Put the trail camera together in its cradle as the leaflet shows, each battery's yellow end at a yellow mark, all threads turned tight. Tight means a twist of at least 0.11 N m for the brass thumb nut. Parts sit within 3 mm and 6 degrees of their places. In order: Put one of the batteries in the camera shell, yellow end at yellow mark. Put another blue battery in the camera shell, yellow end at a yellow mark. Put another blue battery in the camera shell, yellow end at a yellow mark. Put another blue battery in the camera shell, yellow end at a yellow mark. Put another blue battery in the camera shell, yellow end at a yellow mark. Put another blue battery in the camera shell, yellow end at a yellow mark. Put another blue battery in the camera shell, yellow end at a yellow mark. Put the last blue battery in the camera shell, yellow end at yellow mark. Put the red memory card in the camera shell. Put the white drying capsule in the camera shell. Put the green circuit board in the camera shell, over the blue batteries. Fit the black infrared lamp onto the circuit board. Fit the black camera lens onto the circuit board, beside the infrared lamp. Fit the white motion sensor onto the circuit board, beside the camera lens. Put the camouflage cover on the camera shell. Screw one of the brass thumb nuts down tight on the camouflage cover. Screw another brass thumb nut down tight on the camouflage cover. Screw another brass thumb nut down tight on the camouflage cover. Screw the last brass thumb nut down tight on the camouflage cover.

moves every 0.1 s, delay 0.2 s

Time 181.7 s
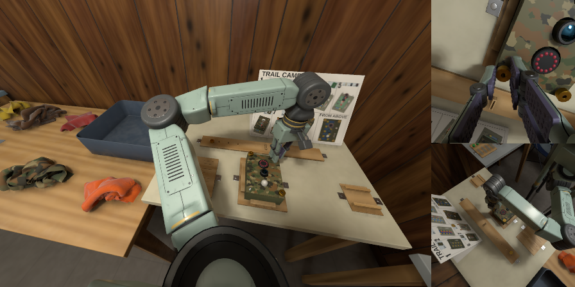C546 R558601337500600501401500489018e469555328

R500500500500562501500e501502501
R500500500499557500500e500500500
R500500500500536500500
hold
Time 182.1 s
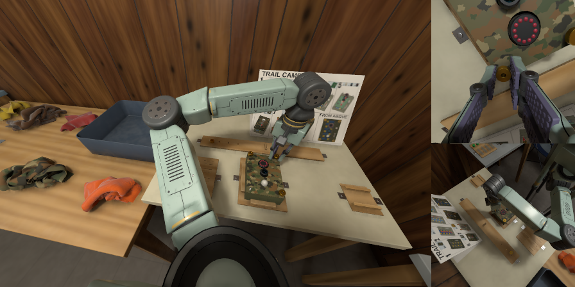C546 R557601337500600501429499571018e469557329

R500500500500502500500
hold
hold
R500500500500475500510
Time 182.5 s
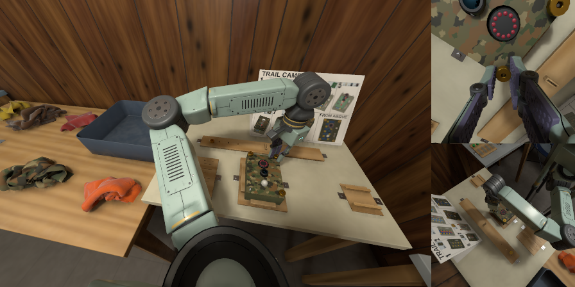C546 R557601337500600500455500589018e469556329

R500500500500450500508e498480493
R500500500500441500500
R500500500500440500500
R500500500500439500500e499483493
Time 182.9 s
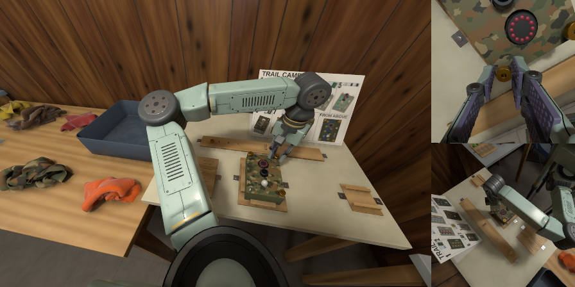C546 R557601337499600500420499560026e469552327

R500500500500439500500e499493497
R500500500500439499500e499503501
R500500500500438499500e499501500
R500500500500439500500e499501500
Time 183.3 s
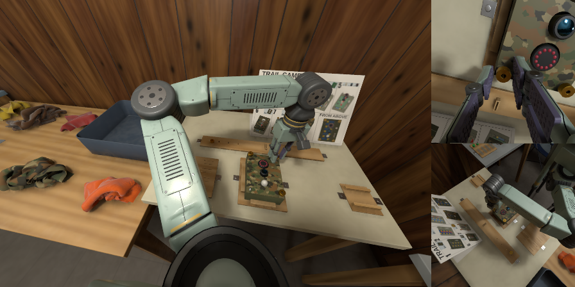C546 R558601336499600500403499475026e468546325

R500500500500439500500e500498499
R500500500500439500500e500501500
R500500500500439500500e500498499
R500500500500438500500e500504502
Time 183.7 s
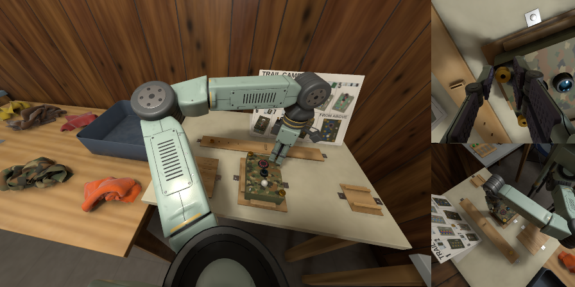C546 R558601336500600500459500409026e468546325

R500500500501439500500e501499500
R500501500500440500500e500502501
R500500500500439500500e500496498
R500500500500438500500e500501500
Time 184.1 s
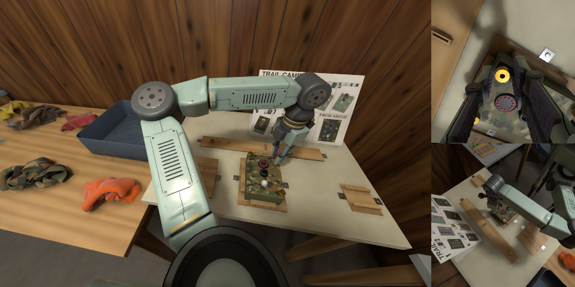C546 R558601336500600501545501411026e468546325

R500500500500438500500e500501500
R500500500500439500500e500504502
R500500500500438500500e500498500
R500500500500438500500e500499500
